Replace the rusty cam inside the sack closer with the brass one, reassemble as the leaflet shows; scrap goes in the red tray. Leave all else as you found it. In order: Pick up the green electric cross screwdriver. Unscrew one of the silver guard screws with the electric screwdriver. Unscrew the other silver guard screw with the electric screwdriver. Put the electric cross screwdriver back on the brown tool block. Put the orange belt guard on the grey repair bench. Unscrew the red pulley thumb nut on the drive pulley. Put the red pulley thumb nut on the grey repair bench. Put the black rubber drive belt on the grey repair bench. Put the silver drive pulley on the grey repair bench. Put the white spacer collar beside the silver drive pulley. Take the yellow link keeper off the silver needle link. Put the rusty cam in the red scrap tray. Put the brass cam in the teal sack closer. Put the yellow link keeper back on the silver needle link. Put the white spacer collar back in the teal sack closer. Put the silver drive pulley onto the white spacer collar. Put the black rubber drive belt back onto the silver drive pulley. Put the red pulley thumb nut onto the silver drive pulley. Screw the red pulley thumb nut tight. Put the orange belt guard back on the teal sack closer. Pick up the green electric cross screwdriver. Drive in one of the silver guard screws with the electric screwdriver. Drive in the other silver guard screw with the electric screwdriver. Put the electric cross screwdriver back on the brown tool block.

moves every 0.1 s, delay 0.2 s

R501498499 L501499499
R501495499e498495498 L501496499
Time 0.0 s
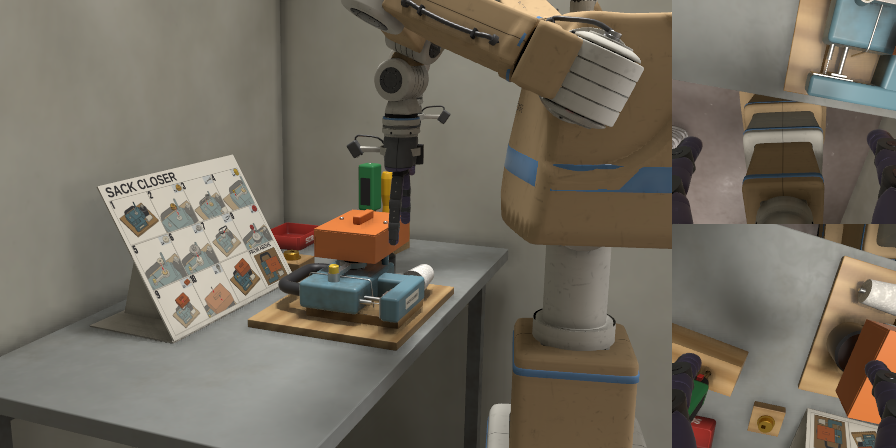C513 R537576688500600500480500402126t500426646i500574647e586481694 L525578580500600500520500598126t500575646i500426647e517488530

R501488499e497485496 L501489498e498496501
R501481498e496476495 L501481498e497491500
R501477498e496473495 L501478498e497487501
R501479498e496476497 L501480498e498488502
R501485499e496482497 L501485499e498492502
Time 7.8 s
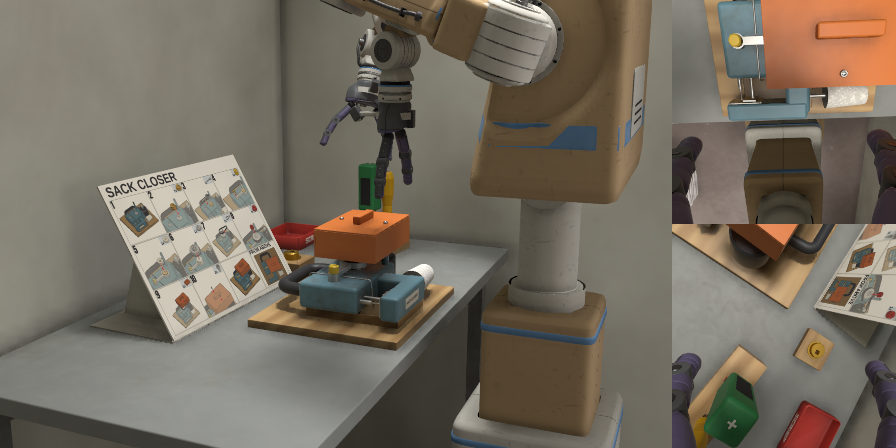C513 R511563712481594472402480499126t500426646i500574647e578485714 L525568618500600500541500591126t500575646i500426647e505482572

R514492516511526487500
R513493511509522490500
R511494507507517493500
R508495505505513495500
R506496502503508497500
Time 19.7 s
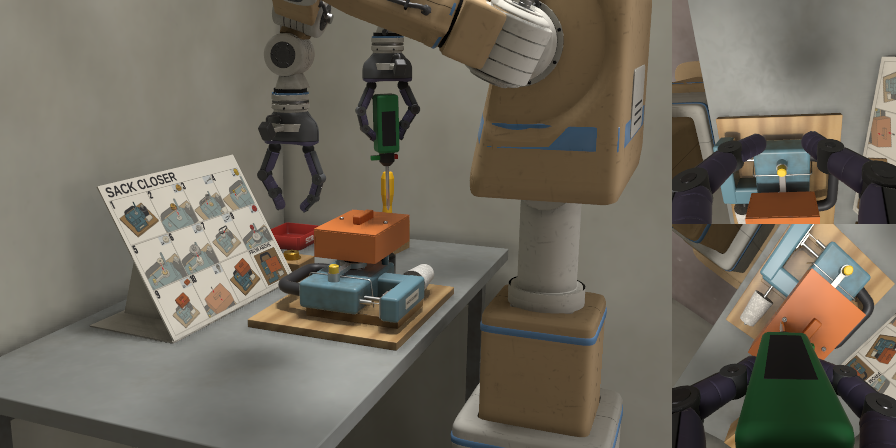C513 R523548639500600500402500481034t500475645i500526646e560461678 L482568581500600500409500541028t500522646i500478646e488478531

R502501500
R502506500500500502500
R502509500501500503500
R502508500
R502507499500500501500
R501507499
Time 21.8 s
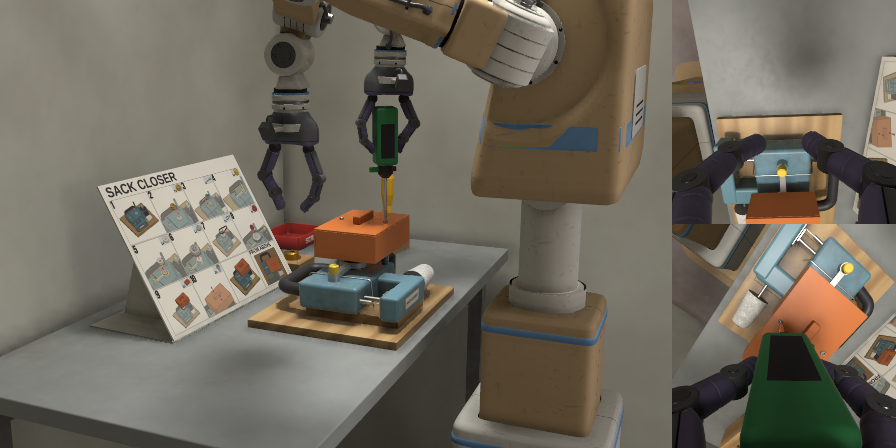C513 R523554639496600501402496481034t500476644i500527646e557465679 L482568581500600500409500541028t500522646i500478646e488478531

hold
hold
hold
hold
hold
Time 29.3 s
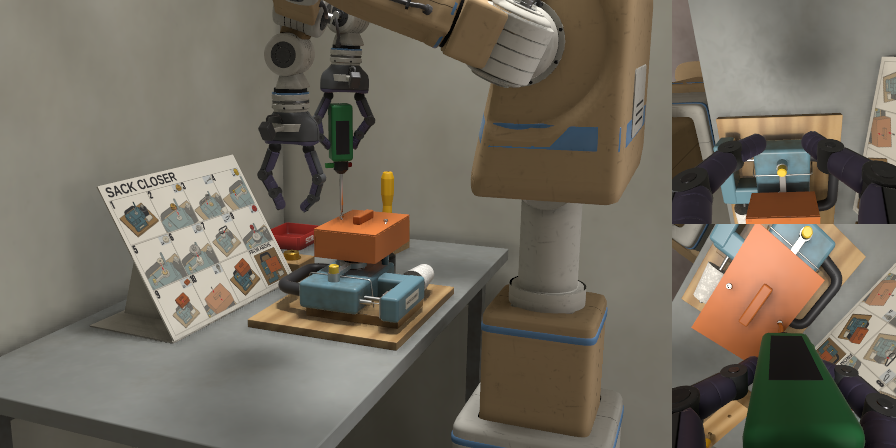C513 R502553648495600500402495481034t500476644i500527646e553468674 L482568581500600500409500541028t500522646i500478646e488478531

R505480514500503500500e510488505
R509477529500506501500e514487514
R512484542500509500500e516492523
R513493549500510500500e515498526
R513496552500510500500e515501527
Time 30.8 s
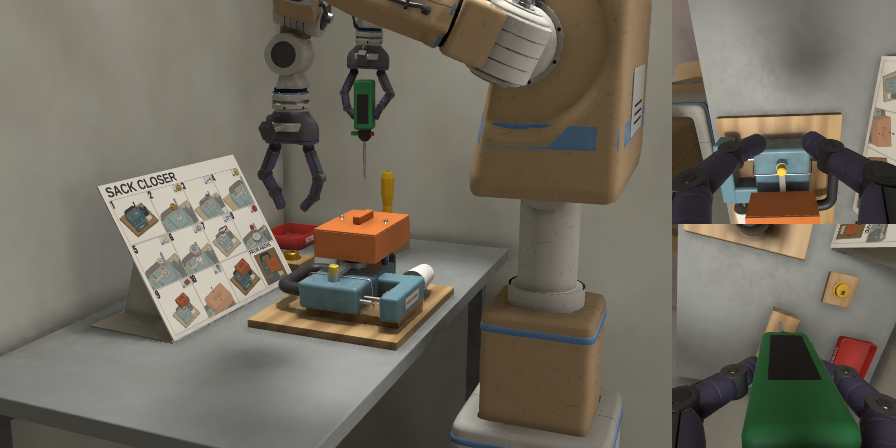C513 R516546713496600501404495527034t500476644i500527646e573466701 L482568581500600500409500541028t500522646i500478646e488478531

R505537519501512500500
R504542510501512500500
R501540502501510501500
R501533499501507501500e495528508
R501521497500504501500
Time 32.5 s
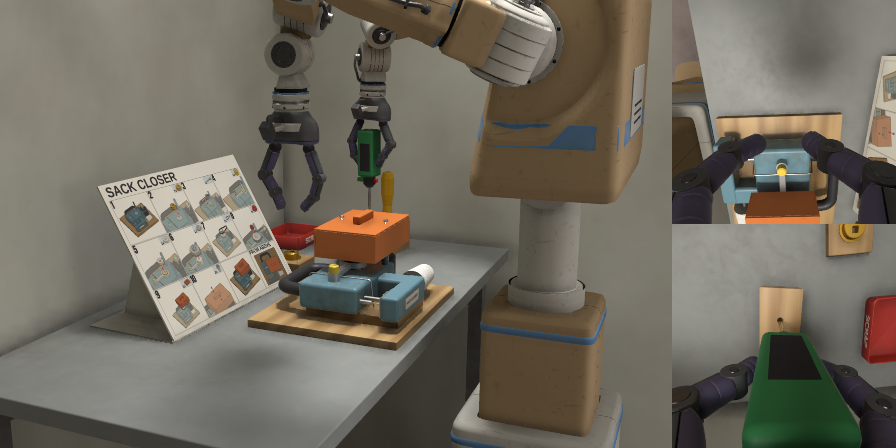C513 R519574726497600503415496553034t500476644i500527646e572487711 L482568581500600500409500541028t500522646i500478646e488478531

R502508499
R502507498
R501506498
R501506498
R501510498e496513500
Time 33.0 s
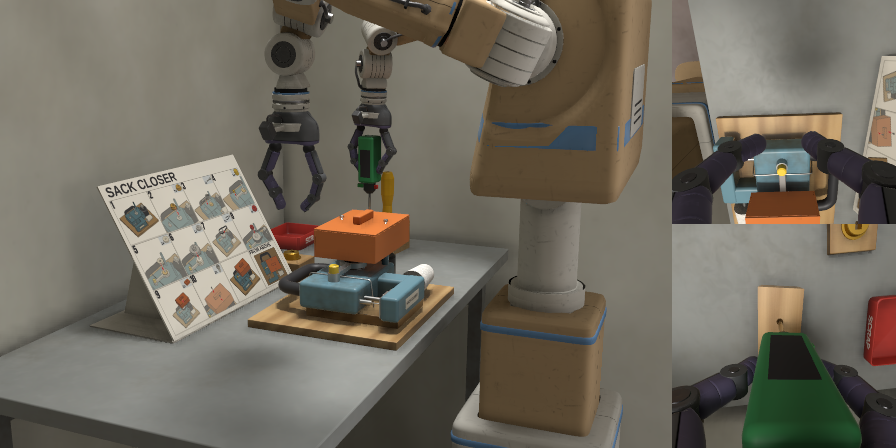C513 R519578726496600504415495553034t500476644i500527646e572489711 L482568581500600500409500541028t500522646i500478646e488478531

R502515499
R501520499
R501521498
R501518498
R501514498
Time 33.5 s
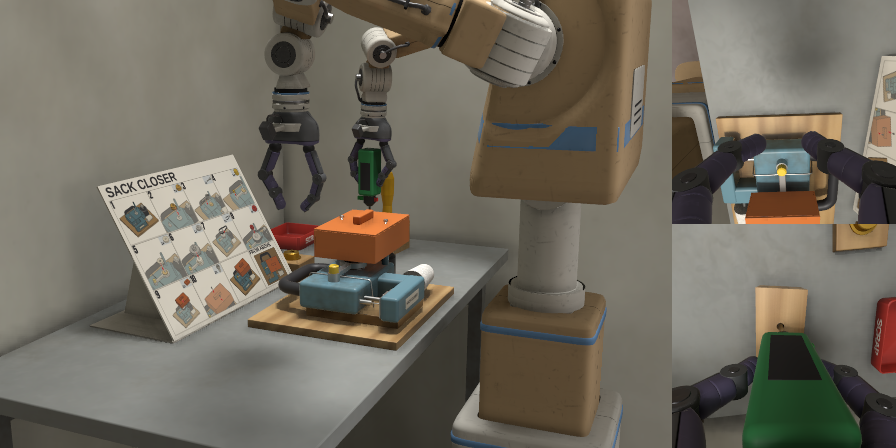C513 R519587726496600504415495553034t500476644i500527646e571495712 L482568581500600500409500541028t500522646i500478646e488478531

R501507498
hold
hold
hold
R501498499t500523491i500464485 L499499504500497500500
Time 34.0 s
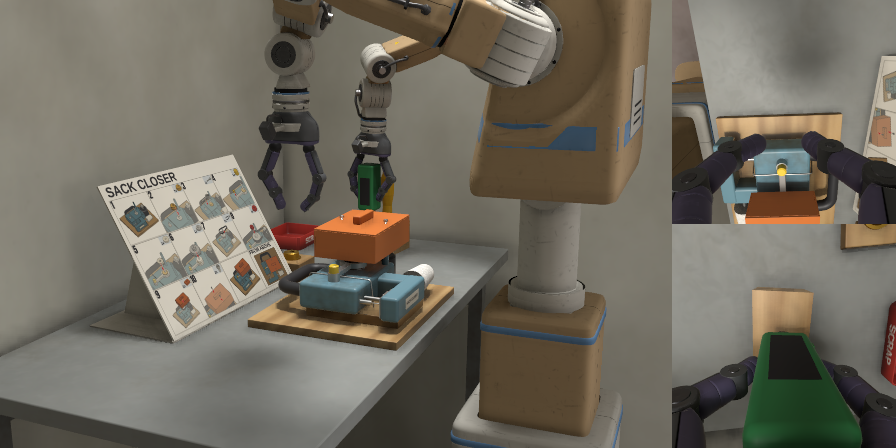C513 R519594726496600504415495553034t500476644i500527646e570500712 L482568581500600500409500541028t500522646i500478646e488478531

Rt500501500i500499500 L496499510500494500500
Rt500498500i500502500 L493499517500491500500
Rt500496500i500503500 L490498523500488500500
Rt500490500i500508499 L489498528500485500500
Rt500488501i500509500 L488498529501484501500
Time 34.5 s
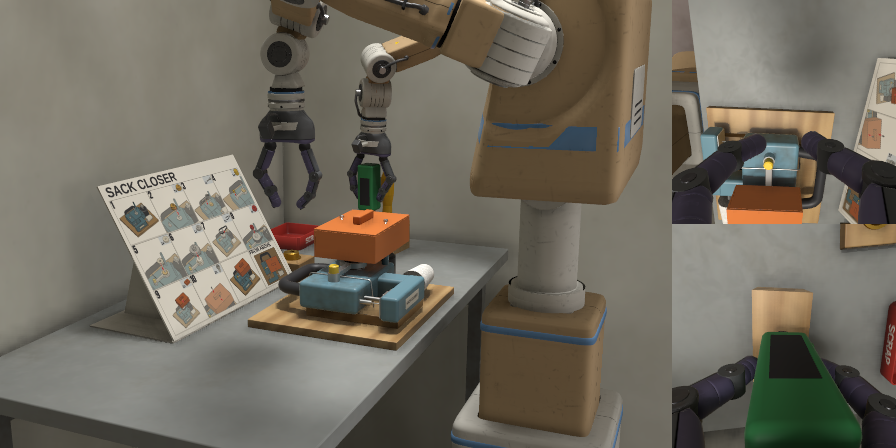C513 R519594726496600504415494553039t500474645i500529647e570500712 L480568586500600500406501533028t500522646i500478646e488479536

R502498498t500492501i500506500 L489498527501485501500
R502496498t500497501i500502500 L491498523500487501500
R501489498 L493498517500491501500
R501480498 L496499511501494501500
R501467497 L498499504
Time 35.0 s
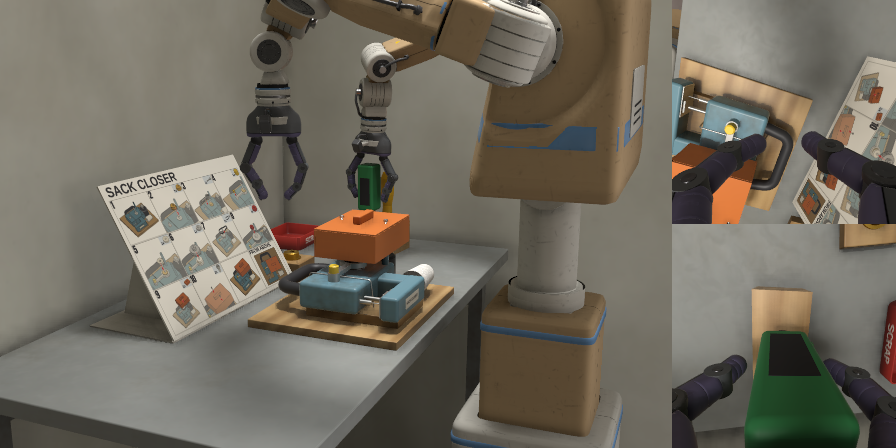C513 R519594726496600504415494553058t500462646i500537647e571499712 L473568601501600499400501506028t500522646i500478646e492482552

R502457498
R502455498 L501499498
R501457498 L501499498500499500500
R501466498
R501477498e496487493
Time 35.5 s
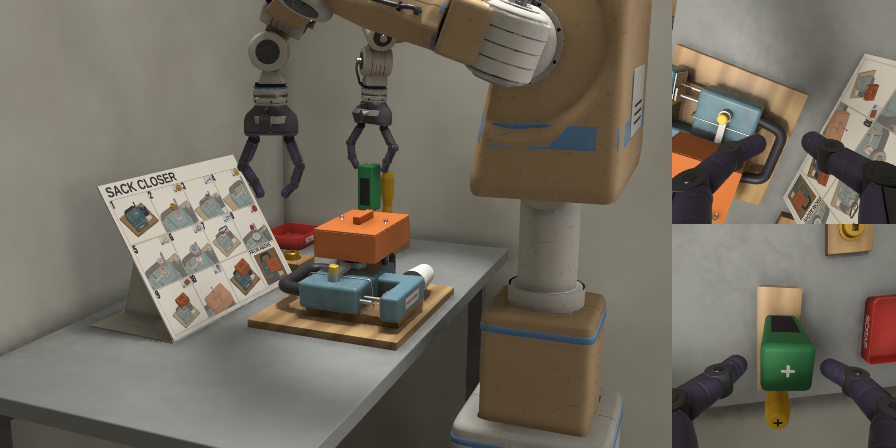C513 R519574726495600504415494553058t500462646i500537647e573490712 L472568604500600500400500501028t500522646i500478646e493483556

R501487498
hold
hold
hold
hold
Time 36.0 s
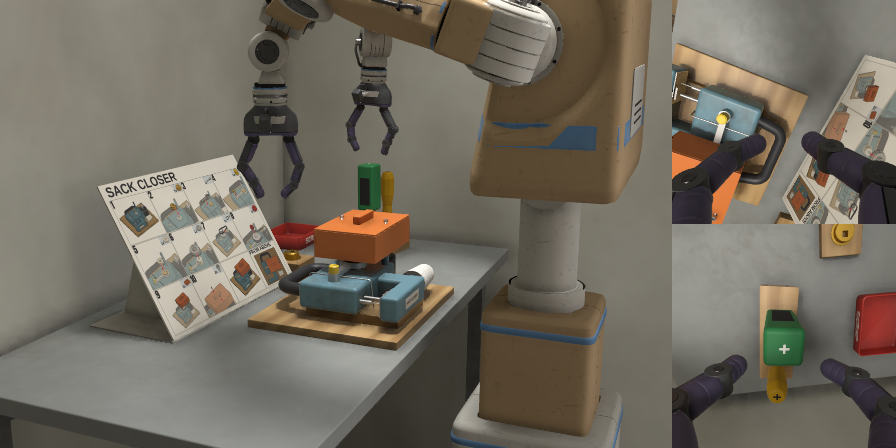C513 R519566726496600504415494553058t500462646i500537647e574484711 L472568604500600500400500500028t500522646i500478646e493483556

hold
hold
L501499497
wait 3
B499499496
B494498485
B488496470
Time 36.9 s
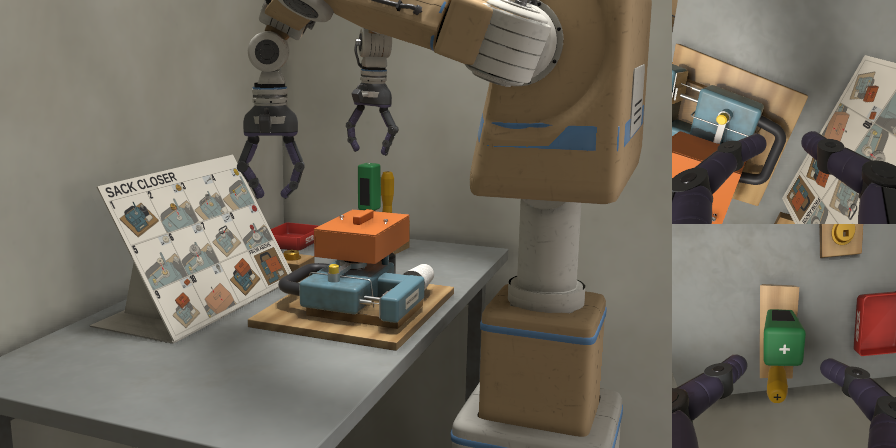C513 R519566726496600504415494553058t500462646i500537647e573484711 L472568604500600500400500500028t500522646i500478646e493483556

B483494455
B478492443
B475492435
B473492431
B473491432
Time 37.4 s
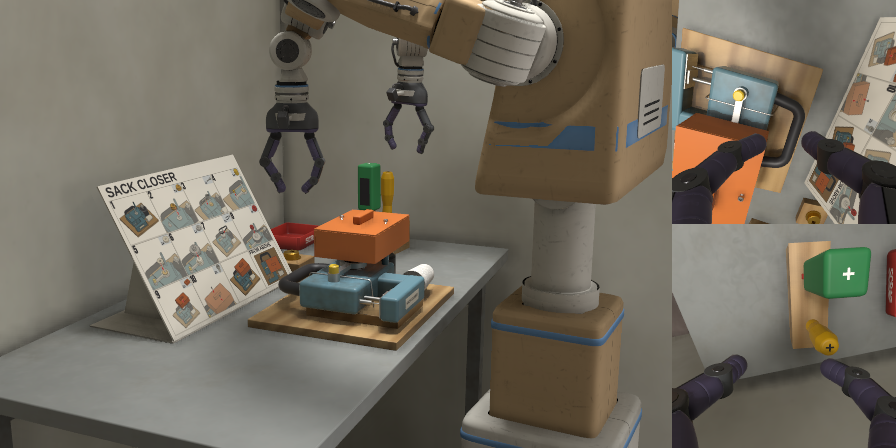C513 R545566733496600505423494563058t500462646i500537647e598484711 L483568618500600500401500513028t500522646i500478646e497483567

B476492437
B479493445
B484494458
B489496472
hold
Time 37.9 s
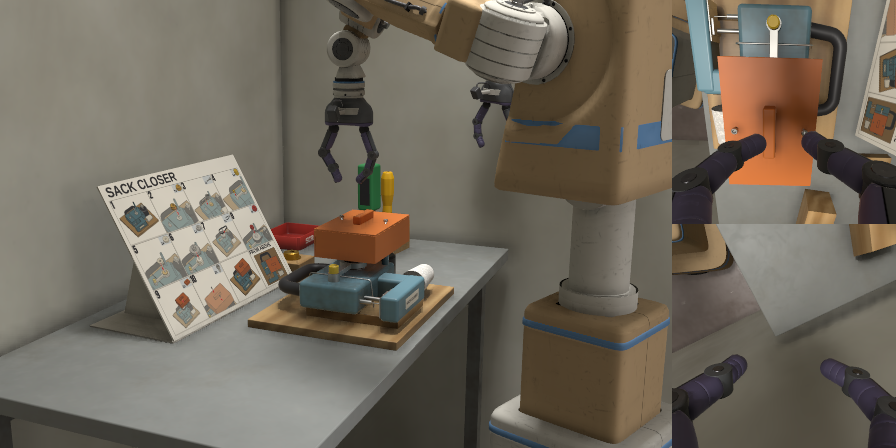C513 R595566737497600505440494580058t500462646i500537647e640484703 L507568640500600500407500536028t500522646i500478646e509483588

hold
hold
hold
hold
hold
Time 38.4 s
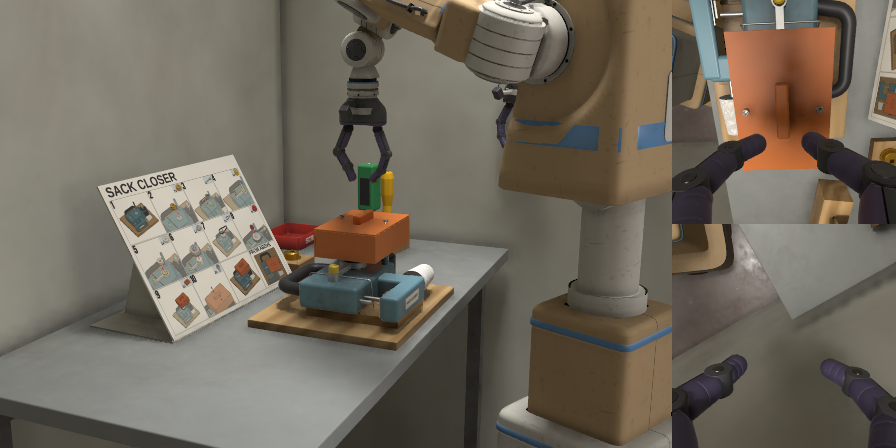C513 R605566737498600505444495583058t500462646i500537647e648484700 L512568644500600500409500541028t500522646i500478646e512483591

hold
hold
L500509498
L500520498
L500529497
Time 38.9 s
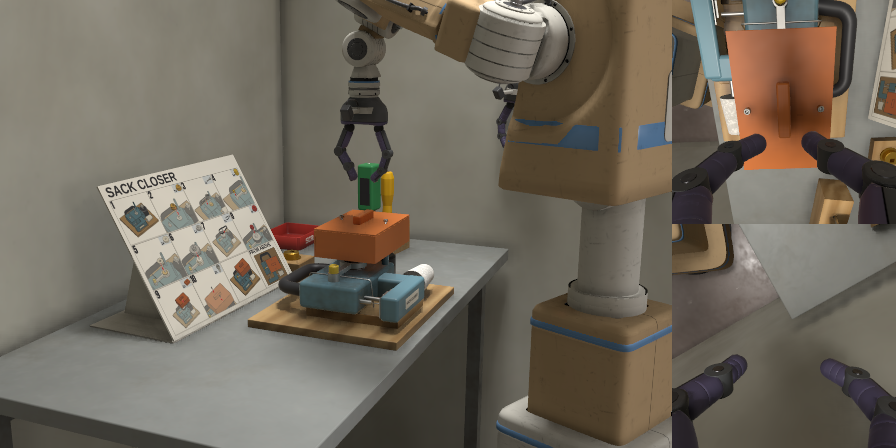C513 R605566737498600505444494583058t500462646i500537647e649484700 L513568644500600500409500541028t500522646i500478646e512483591

L501533497
L500530497
L500524498
L501514498
L501506498
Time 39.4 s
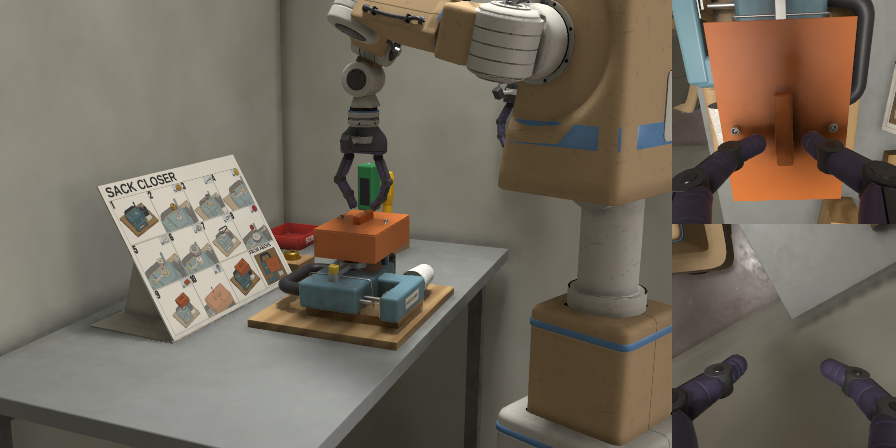C513 R605566737498600505444494583058t500462646i500537647e649484700 L513582644500600499409501541028t500522646i500478646e511493593

hold
hold
Lt500495500i500504500
L499499498
Lt500495500i500504500
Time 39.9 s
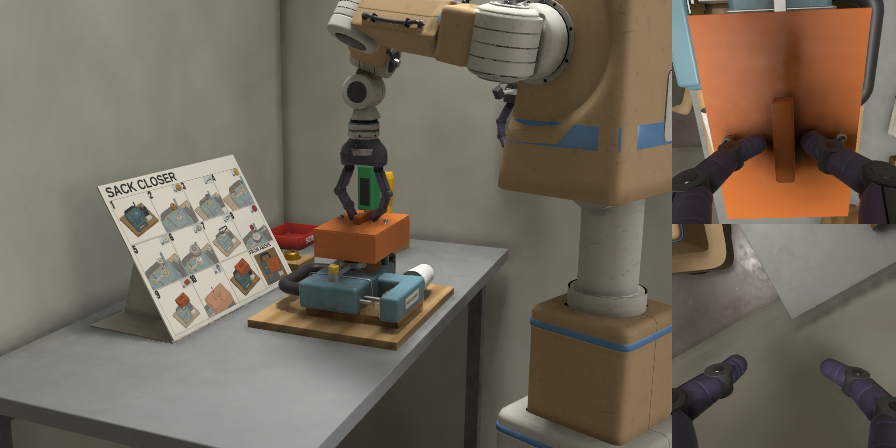C513 R605566737498600505444494583058t500462646i500537647e649484700 L513587644500600500409500541028t500522646i500478646e511495593

Lt500495500i500504500
Lt500495500i500504500
Lt500495500i500504500
Lt500499500i500501500
Lt500490495i500516493
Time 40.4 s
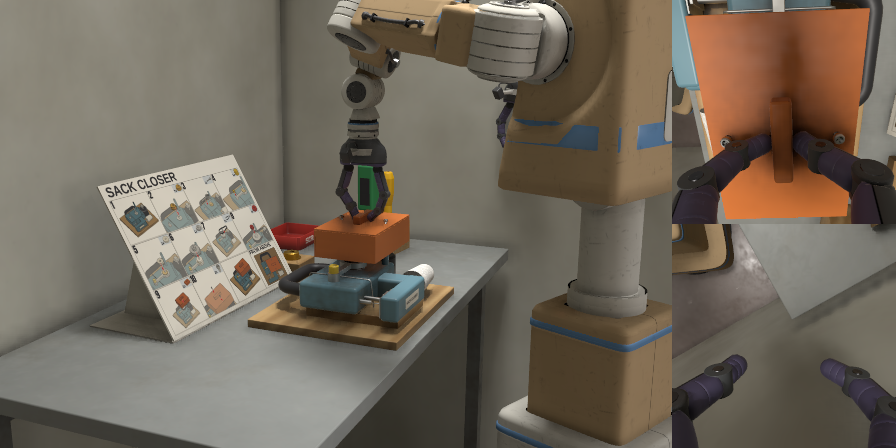C513 R605566737498600505444494583058t500462646i500537647e649484700 L512587644500600500409500541014t500514646i500484647e511495593

Lt500480489i500531483
Lt500472483i500540474
L501495497t500474485i500538476
L501491497t500474485i500538476
L500489498
L500488498
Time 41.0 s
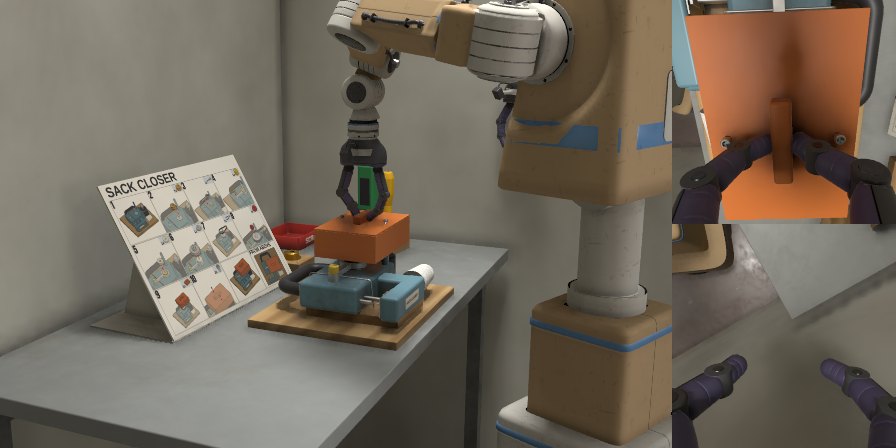C513 R605566737498600505444494583058t500462646i500537647e649484700 L512587644500600500409500541009t500512645i500486646e511495593

L500483498
L500476498
L500470498
L500467497
L494468490e501476492
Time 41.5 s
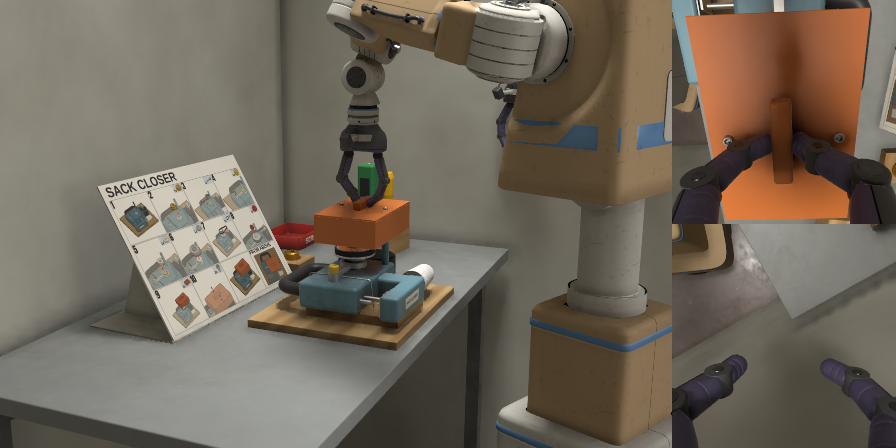C513 R605566737498600505444494583058t500462646i500537647e649484700 L512581644500600500409500541009t500512645i500486646e511490592

L486471481e494475484
L476483471e483485476
L468496463e476495471
L465502460e475499468
L465502459e478500468
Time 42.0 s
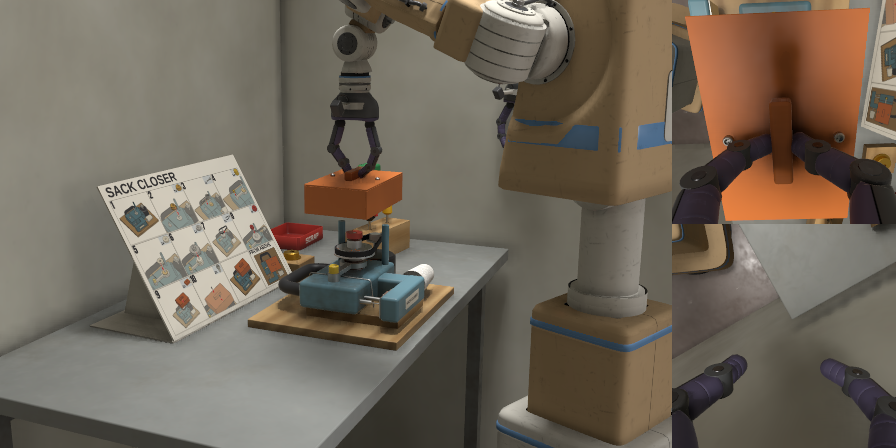C513 R605566737498600505444494583058t500462646i500537647e649484700 L508565639500600500409500541009t500512645i500486646e507479584

L467501460
L466501460
L465502460
L465502460
L465502460
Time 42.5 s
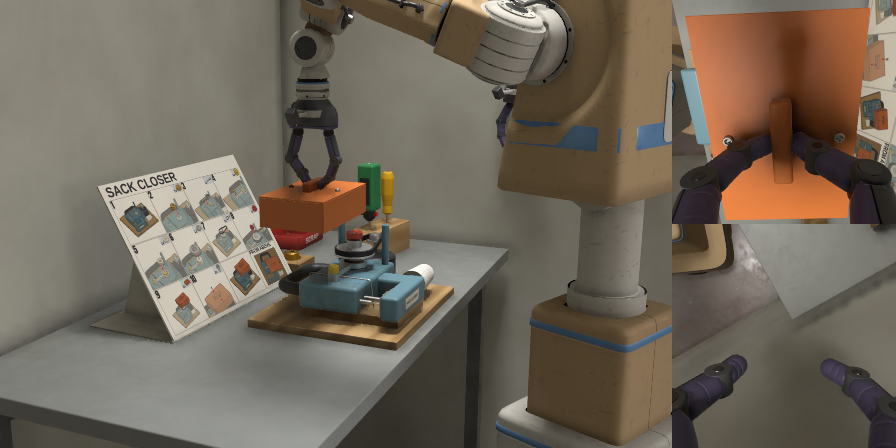C513 R605566736498600505444494583058t500462646i500537647e649484700 L487567617500600500409500541009t500512645i500486646e494479565

L466502460
L467502460
L467504461
L469513464
L473523469
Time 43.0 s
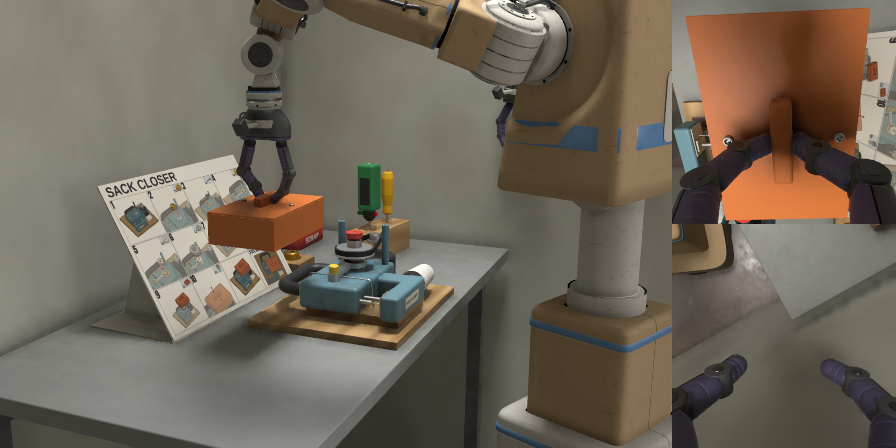C513 R605566736498600505444494583058t500462646i500537647e649484700 L468569595501600500409501541009t500512645i500486646e489481547

L481533477e492528494
L489539486e492535499
L496544493e495533505
L500545498e496533507
L502545500e498534510
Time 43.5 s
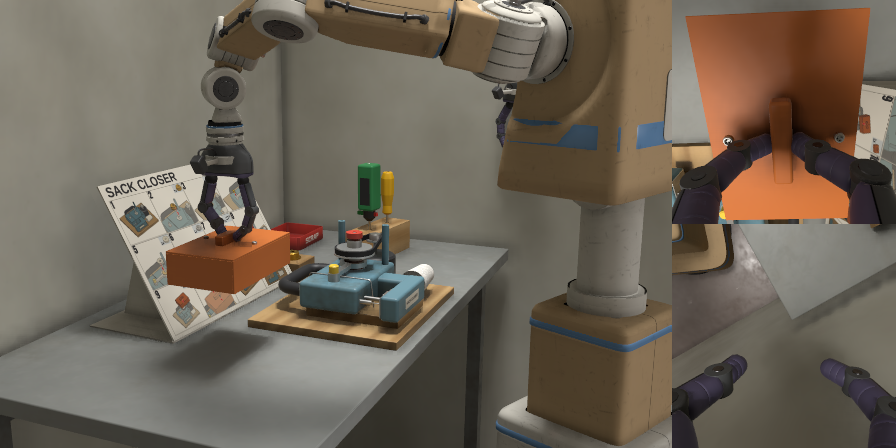C513 R605566736498600505444494583058t500462646i500537647e649484700 L455584581501600500409501541009t500512645i500486646e485492541

L502543500
L503538501
L503531501
L502521501
L502513499
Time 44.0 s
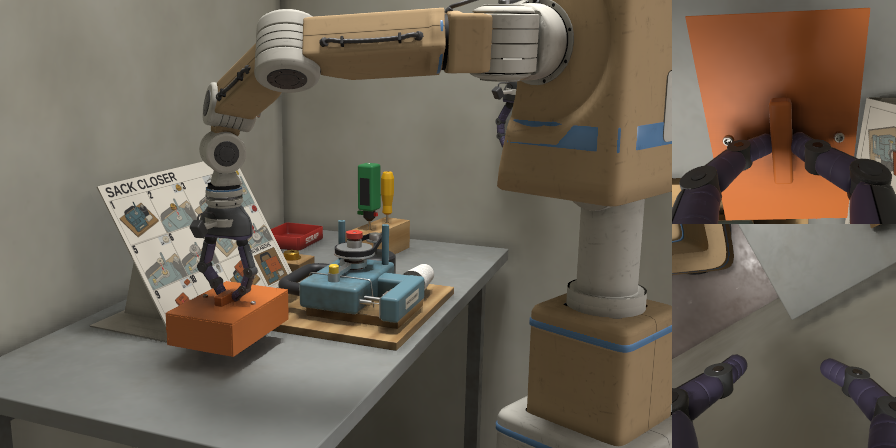C513 R605566736498600505444494583058t500462646i500537647e649484700 L455606580501600499409501541009t500512645i500486646e484509545

L502505500
hold
hold
hold
Lt500486494i500522490
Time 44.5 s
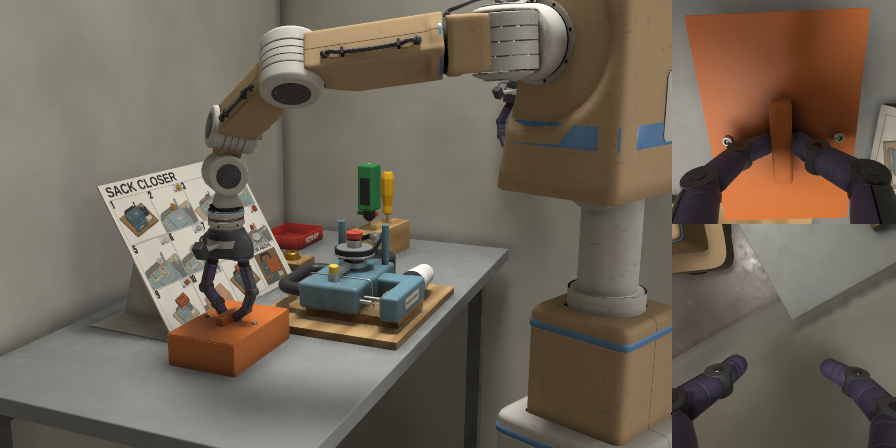C513 R605566736498600505444494583058t500462646i500537647e649484700 L455615581500600500409500541009t500512645i500486645e485513547

Lt500501500i500501500
Lt500502500i500498500
Lt500504500i500496500
Lt500511500i500490500
L501498499500501500500t500518501i500483501
L501491499500504500500t500519501i500482501
L502482499500507500500t500514500i500485500
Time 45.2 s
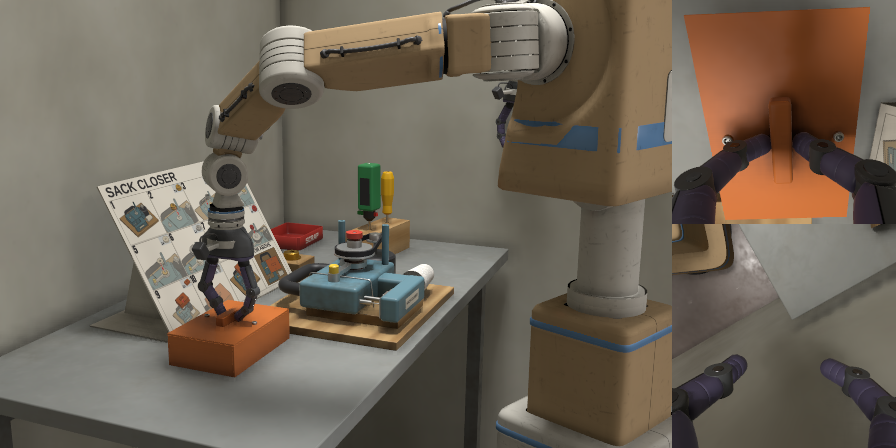C513 R605566736498600505444494583058t500462646i500537647e649484700 L455615581500600500409500541019t500517645i500482646e485513547

L503471500500511500500t500502500i500498500
L504464501500515500500t500497500i500504500
L506463503500518500500t500495500
L509465507500518500500
L513470510500518500500
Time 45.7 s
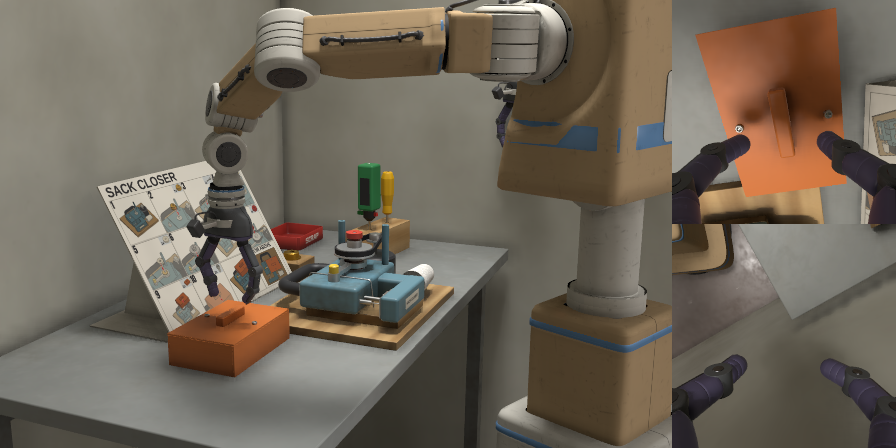C513 R605566736498600505444494583058t500462646i500537647e649484700 L455605581500600500417500555050t500533646i500467646e484506544

L516473514500519500500
L519479517499518499500
L522483520499518499500
L526487524500518500500
L529491527500518500500
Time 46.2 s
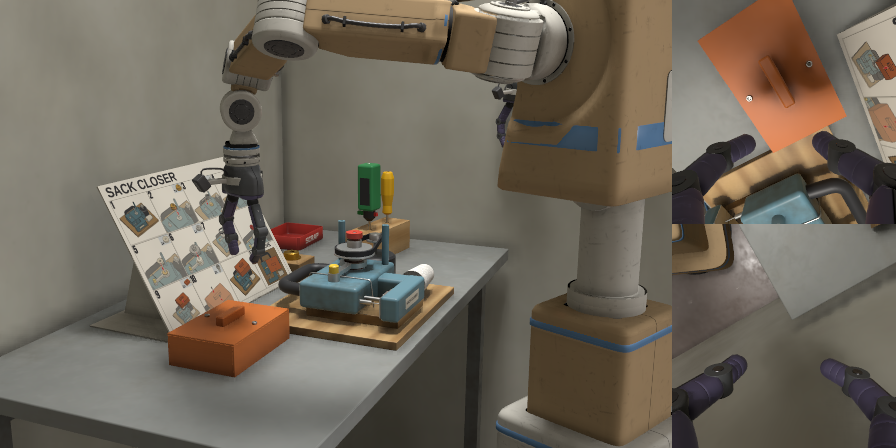C513 R605566736498600505444494583058t500462646i500537647e649484700 L462590588500600500440500580045t500531646i500470646e485496544

L531494528500518499500
L532495530500518499500
L532495530500518500500
L533496530500519500500
L533496530500519500500
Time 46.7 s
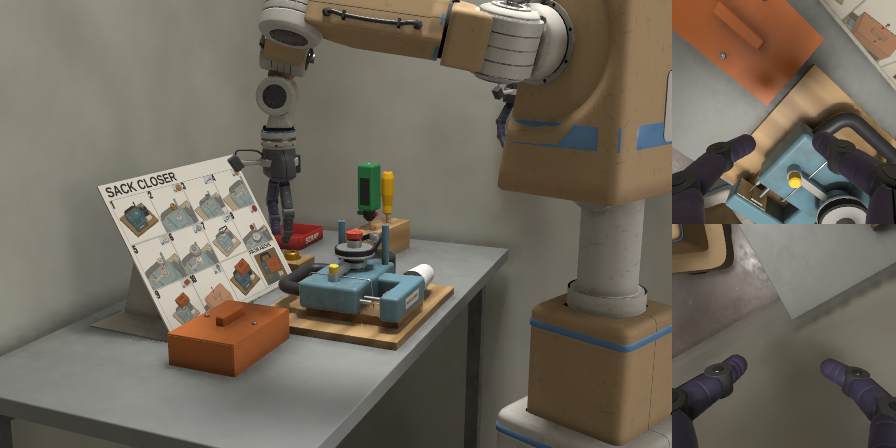C513 R605566736498600505444494583058t500462646i500537647e649484700 L477586603500600500471500596045t500531646i500470646e487493554

L532496530501518500500
L532496530501518499500
L531496529500518499500
L531496529500518500500
L530498527501517500500
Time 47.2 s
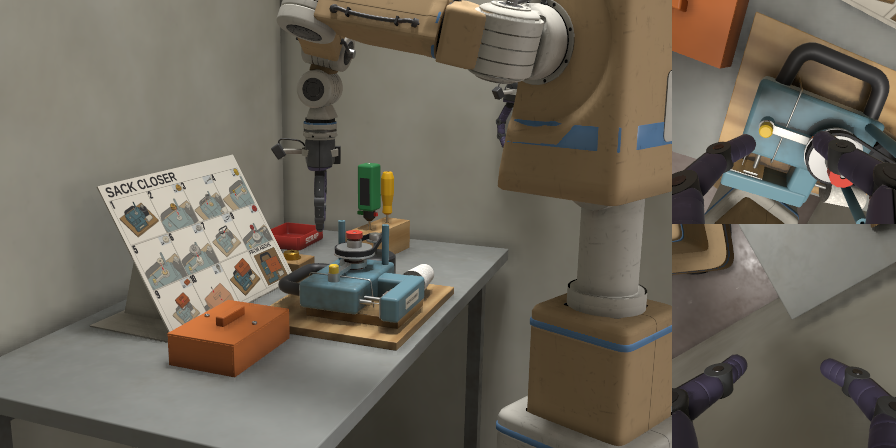C513 R605566737498600505444494583058t500462646i500537647e649484700 L492584618499600500502500600045t500531646i500470646e493491570

L524507521501514500500
L514516512500508500500
L506521505500504500500
L502521500501501500500
L500514498
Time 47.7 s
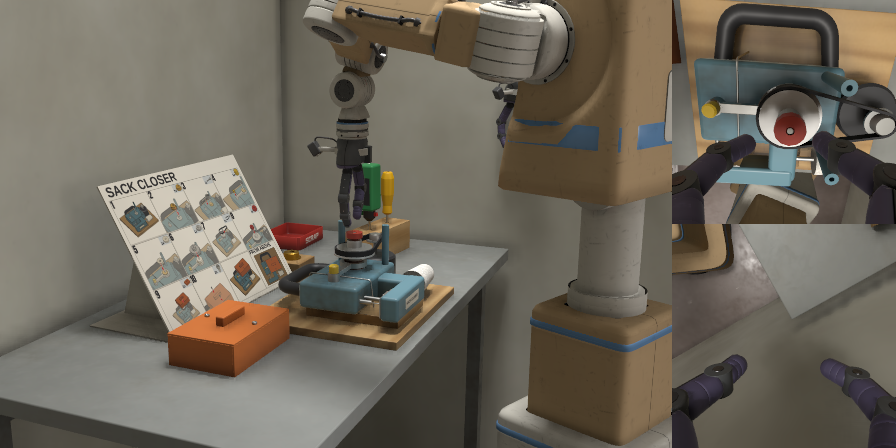C513 R605566737498600505444494583058t500462646i500537647e649484700 L507587633500600499532501595045t500531646i500470646e502493584

L500506498
hold
hold
hold
hold
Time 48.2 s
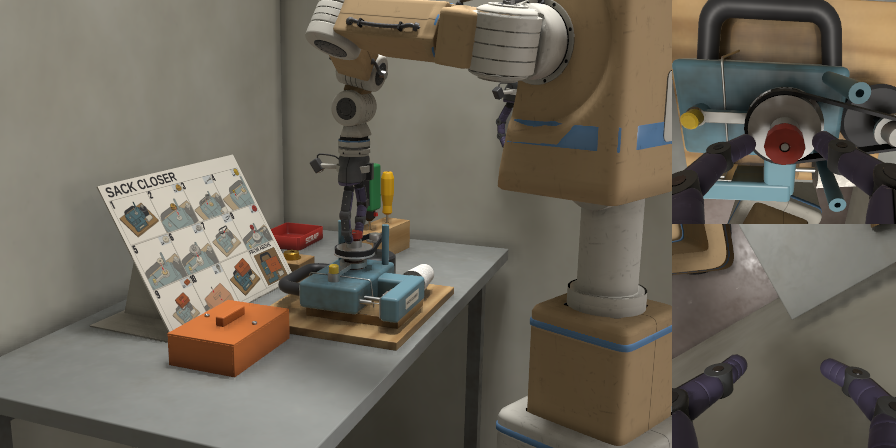C513 R605566737498600505444494583058t500462646i500537647e649484700 L508594633500600500533500594045t500531646i500470646e502498586

Lt500496500i500505500
hold
Lt500496500i500505500
Lt500496500i500505500
Lt500496500i500505500
Lt500496500i500505500
